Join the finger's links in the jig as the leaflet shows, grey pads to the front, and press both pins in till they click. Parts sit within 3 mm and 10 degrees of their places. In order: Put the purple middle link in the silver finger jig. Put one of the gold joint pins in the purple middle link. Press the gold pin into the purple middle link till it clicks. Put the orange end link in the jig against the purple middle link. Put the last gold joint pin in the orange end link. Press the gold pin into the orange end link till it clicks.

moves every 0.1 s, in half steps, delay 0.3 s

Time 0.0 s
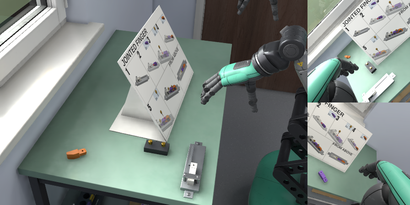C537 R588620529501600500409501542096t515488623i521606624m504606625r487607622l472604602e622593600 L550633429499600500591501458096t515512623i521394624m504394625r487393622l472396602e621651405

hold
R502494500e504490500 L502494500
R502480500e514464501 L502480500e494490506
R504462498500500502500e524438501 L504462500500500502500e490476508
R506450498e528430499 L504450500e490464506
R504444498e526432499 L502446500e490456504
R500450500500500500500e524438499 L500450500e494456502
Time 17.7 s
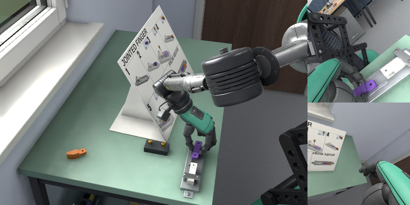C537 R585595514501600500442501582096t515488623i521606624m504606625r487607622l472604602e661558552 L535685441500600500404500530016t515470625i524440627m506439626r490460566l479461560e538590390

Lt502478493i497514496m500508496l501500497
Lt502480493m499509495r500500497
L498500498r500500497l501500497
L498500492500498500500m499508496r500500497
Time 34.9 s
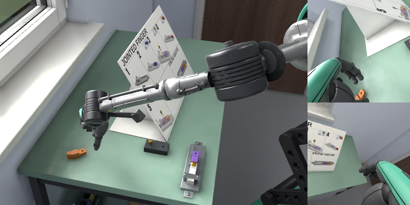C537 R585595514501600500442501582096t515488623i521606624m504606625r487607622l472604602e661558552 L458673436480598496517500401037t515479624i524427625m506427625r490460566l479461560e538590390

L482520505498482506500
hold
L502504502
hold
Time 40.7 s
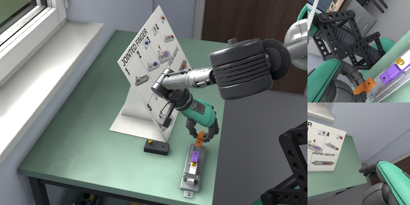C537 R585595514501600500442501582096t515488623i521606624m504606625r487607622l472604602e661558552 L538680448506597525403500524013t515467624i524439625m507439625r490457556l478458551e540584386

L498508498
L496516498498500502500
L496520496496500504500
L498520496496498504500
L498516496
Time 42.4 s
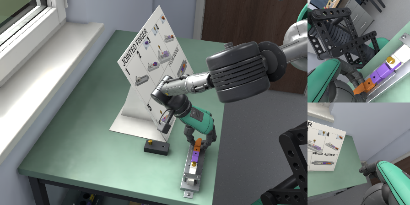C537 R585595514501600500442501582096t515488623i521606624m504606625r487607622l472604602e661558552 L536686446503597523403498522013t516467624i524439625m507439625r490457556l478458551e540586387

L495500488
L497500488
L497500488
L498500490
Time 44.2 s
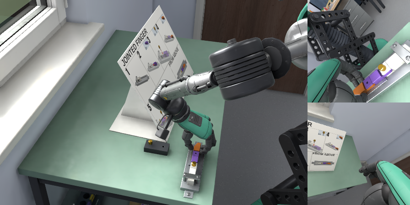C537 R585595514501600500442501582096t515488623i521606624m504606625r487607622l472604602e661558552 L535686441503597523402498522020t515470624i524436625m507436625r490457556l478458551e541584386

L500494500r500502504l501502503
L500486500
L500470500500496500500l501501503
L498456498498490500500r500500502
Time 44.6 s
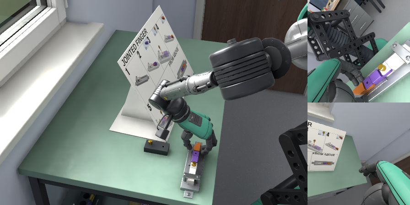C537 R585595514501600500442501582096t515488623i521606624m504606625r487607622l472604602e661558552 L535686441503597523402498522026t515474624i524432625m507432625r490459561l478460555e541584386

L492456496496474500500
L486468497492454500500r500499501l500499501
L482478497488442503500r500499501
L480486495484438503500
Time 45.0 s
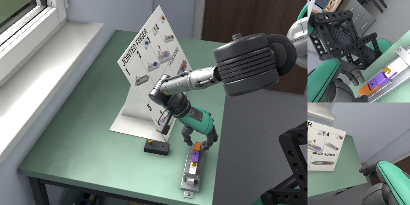C537 R585595514501600500442501582096t515488623i521606624m504606625r487607622l472604602e661558552 L535680441502597522402498518027t515474624i524432625m507432625r490461565l479462558e542580384

L480490495480438505500
L480494497478440507500
L478494497476440509500
L476496497476440511500
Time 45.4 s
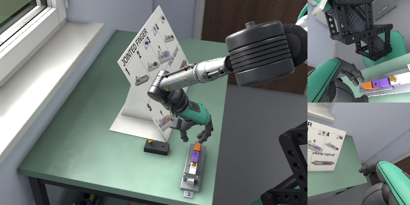C537 R585595514501600500442501582096t515488623i521606624m504606625r487607622l472604602e661558552 L530674440494599513402497479027t515474624i524432625m507432625r490460566l479461559e546573381

L478498495478440511500
L476498497479440513500
L476500497481440517500
L476500497485440519500
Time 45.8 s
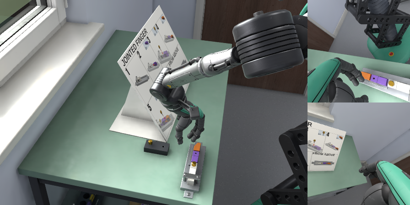C537 R585595514501600500442501582096t515488623i521606624m504606625r487607622l472604602e661558552 L525673438487599491422484440027t515474624i524432625m507432625r490460566l479461559e548568380

L478500497489440519500
L476500495493440518500
L474500497499442518500
L474498497503442520500
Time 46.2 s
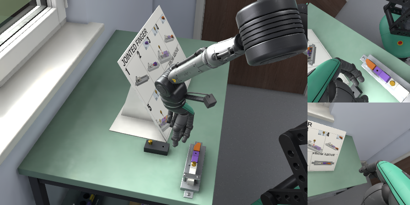C537 R585595514501600500442501582096t515488623i521606624m504606625r487607622l472604602e661558552 L520673436485594471458467415027t515474624i524432625m507432625r490460566l479461559e548562382

L476498499507444518500
L480498505513448513500e501484512
L480498505515450511500e512520465
L478500505519446513500e519544441
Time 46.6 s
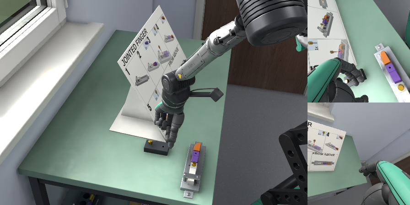C537 R585595514501600500442501582096t515488623i521606624m504606625r487607622l472604602e661558552 L514673435487592462503462407027t515474624i524432625m507432625r490460566l479461559e548555388

L474500509521442513500e519552441
L475498515525440511500
L479498517524438509500
L483498519524438507500
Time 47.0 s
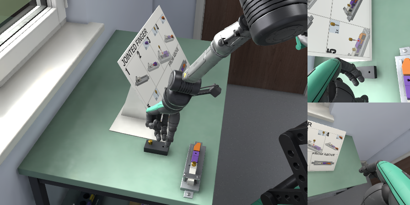C537 R585595514501600500442501582096t515488623i521606624m504606625r487607622l472604602e661558552 L510673436492594468542474413027t515474624i524432625m507432625r490460566l479461559e550557384

L485500521524438505500
L485504521522438503500
L485510523518442501500
L485522525514450501500
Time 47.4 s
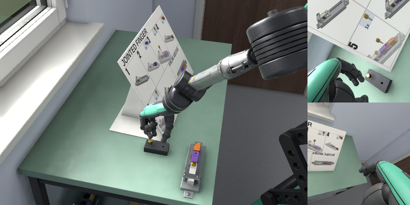C537 R585595514501600500442501582096t515488623i521606624m504606625r487607622l472604602e661558552 L506673440497599484578492438027t515474624i524432625m507432625r490460566l479461559e553567376

L485534523510460502500
L491540516504476500500
L496540510
L498530504
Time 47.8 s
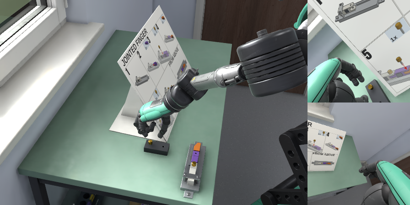C537 R585595514501600500442501582096t515488623i521606624m504606625r487607622l472604602e661558552 L502676446500600498597499475027t515474624i524432625m507432625r490460566l479461559e549575377

L500518500
hold
hold
hold
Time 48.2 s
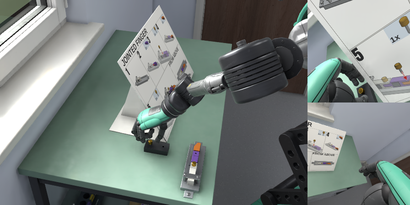C537 R585595514501600500442501582096t515488623i521606624m504606625r487607622l472604602e661558552 L501684448500600500599500485027t515474624i524432625m507432625r490460566l479461559e544582381

L500498498
L500498496
L500498494
hold
L502500498
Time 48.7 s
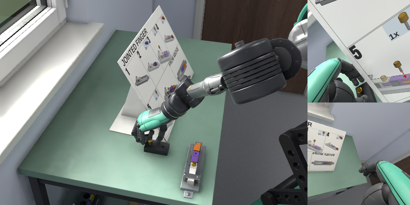C537 R585595514501600500442501582096t515488623i521606624m504606625r487607622l472604602e661558552 L501685448500600500599500485027t515474624i524432625m507432625r490460566l479461559e544582382

hold
hold
hold
Lt500496500i500505500m500505500
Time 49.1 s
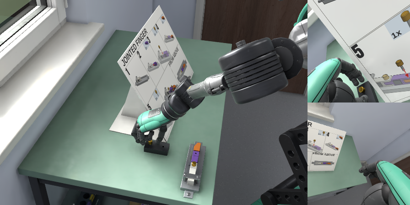C537 R585595514501600500442501582096t515488623i521606624m504606625r487607622l472604602e661558552 L501685447500600500599500485027t515474624i524432625m507432625r490460566l479461559e544582381

hold
Lt500496500i500506500m500505500
Lt500496500i500506500m500505500
Li500506500m500505500
Lt499496500i500506500m500505500
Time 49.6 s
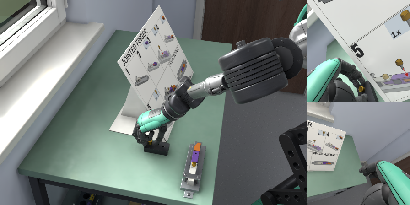C537 R585595514501600500442501582096t515488623i521606624m504606625r487607622l472604602e661558552 L501685447500600500599500485018t516470624i524437626m507437625r490460566l479461559e544582381

Lt499496500i500506500m500505500
Lt500496500i500506500m500505500
Lt500498500i500506500m500505500
Lt500497499i499502499m499501499
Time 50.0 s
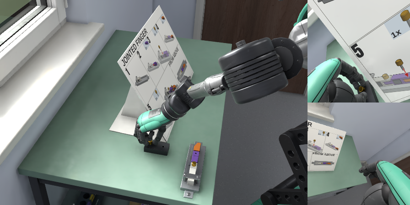C537 R585595514501600500442501582096t515488623i521606624m504606625r487607622l472604602e661558552 L501685447500600500599500485008t515466624i524444626m507443625r490460566l479461559e544582381

Lt501491497i498503498m499503498r500500498l500500498
Lt501486495i498504497m499505497r500500497
L500496500t501489497m500504498l501500497
L500492500t501493498r500500497
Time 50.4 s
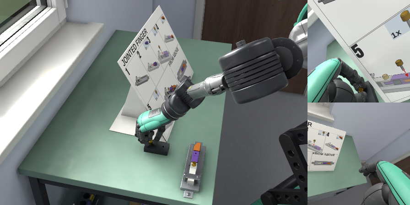C537 R585595514501600500442501582096t515488623i521606624m504606625r487607622l472604602e661558552 L501685447500600500599500485005t515466625i524447626m506445626r490460566l479461559e544582381

L500484500r500500497l501499497
L500474500i499504499
L506460496500506500500t501492498r500500497l500500498
L520448491502516500500l500500498
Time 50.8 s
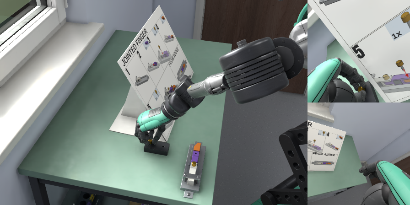C537 R585595514501600500442501582096t515488623i521606624m504606625r487607622l472604602e661558552 L501684447500600499599500485004t515464624i524447625m506444625r490460562l479461556e544581381

L545448482502528500500t501492497i499505498r500499497l500500498
L575460471500540500500t501491497m500505498l500499498e562440457
L594476462500546500500t501490497m500505497r500499498
L600490459500548500500t501489497i498505498m500506497r499499498l500499499
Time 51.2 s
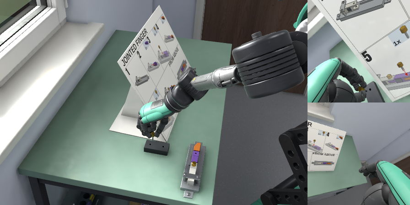C537 R585595514501600500442501582096t515488623i521606624m504606625r487607622l472604602e661558552 L504675446500600500597500477004t515464624i524446626m506444625r490460559l479460553e549576377

L592504464500546498500l500499499
L579514470500540498500m499506497r499499499
L555520477502530498500t501489496i499506498r500498499
L527524487502520498500
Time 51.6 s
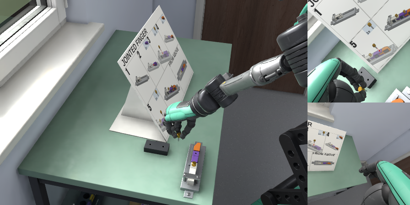C537 R585595514501600500442501582096t515488623i521606624m504606625r487607622l472604602e661558552 L524670438499600500584501446003t515464624i524447625m507445625r490458557l479459552e563563369

L510520494500510498500
hold
hold
hold
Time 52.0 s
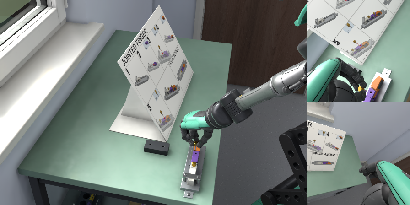C537 R585595514501600500442501582096t515488623i521606624m504606625r487607622l472604602e661558552 L533675434500600500572500430003t515463624i524447625m506445625r490457556l478459551e570562365

hold
L500504502
L500508504
L502510504500502500500
L500510502
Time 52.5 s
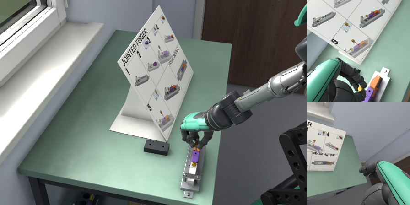C537 R585595514501600500442501582096t515488623i521606624m504606625r487607622l472604602e661558552 L534675434500600500572500430003t515463624i524447625m506445625r490457556l478459551e569563365

L500510500
L500508500
L502508500
L500508500
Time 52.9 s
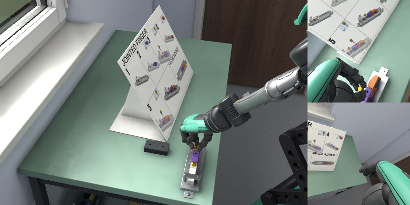C537 R585595514501600500442501582096t515488623i521606624m504606625r487607622l472604602e661558552 L534678435500600500571500430003t515463624i524447625m506445625r490457556l478459551e568565365

L500508500
L502510500
L502510500
L500510498
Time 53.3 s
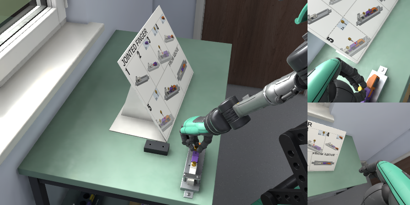C537 R585595514501600500442501582096t515488623i521606624m504606625r487607622l472604602e661558552 L534680435500600500571500429002t515463624i524447625m506445625r490457556l478459551e567567365

hold
L500502500
hold
hold
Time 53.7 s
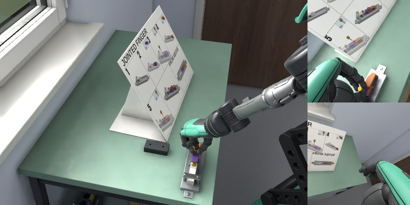C537 R585595514501600500442501582096t515488623i521606624m504606625r487607622l472604602e661558552 L534681435500600500571500429002t515463624i524447625m506445625r490457556l478459551e566569365

Lt500495499i499503499m500503499
Lt500499500i500500501m500501500
Lt500501500i500499500m500499500
Lt500501500i500498500m500498500
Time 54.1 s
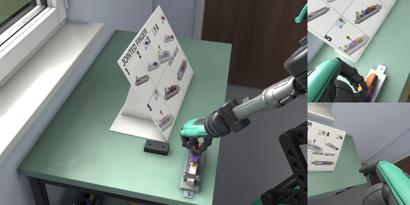C537 R585595514501600500442501582096t515488623i521606624m504606625r487607622l472604602e661558552 L534681435500600500571500429002t515463624i524447625m506445625r490457556l478459551e566569365

Lt500502500i500498499m500497500
Lt500503500i500497500m500497500
Li500496500m500497500
Li500497500
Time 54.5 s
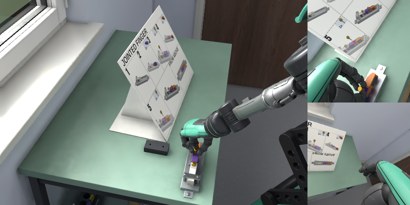C537 R585595514501600500442501582096t515488623i521606624m504606625r487607622l472604602e661558552 L534682435500600500571500430006t515465624i524445626m506443625r490457556l478459551e566569365

Lt501500500i500495500m500498500r500502504l500500503
Lr500501503l500501503
L500494500i499497500r500502507l501502506
L502484500r500501504
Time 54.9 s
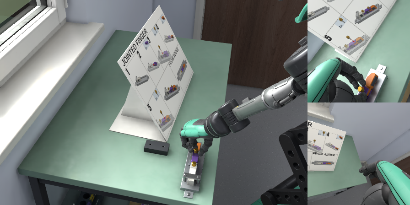C537 R585595514501600500442501582096t515488623i521606624m504606625r487607622l472604602e661558552 L534682435500600500571500430012t515468624i524442626m506440625r490457556l478459551e566569365

L498478504t500501500r500500504l500500503
L490480508r500500502l500500502
L486490511r500500502l500500502
L485502513
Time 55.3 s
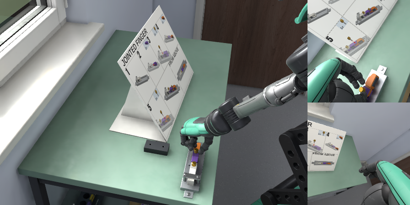C537 R585595514501600500442501582096t515488623i521606624m504606625r487607622l472604602e661558552 L534679435500600500571500430014t515467624i524438626m506439625r490459562l479461557e567568365

L488510511r500501501
L494514504r500501501
L498518500
L498522500t499498500r500500501
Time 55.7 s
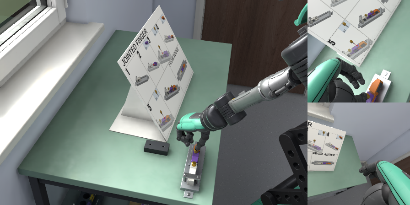C537 R585595514501600500442501582096t515488623i521606624m504606625r487607622l472604602e661558552 L531678437500600500571500429015t515468624i523438626m506439625r490459565l478461559e565566367

L498518500
L498520498
L496512498t501497501
L496498498
